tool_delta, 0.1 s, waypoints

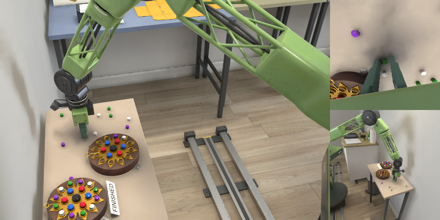R -282 836 907, 0 100 0, -24 0 97, 24. Camera 839, 0 63 78, 100 0 0

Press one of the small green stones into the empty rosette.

R500500500500500501476
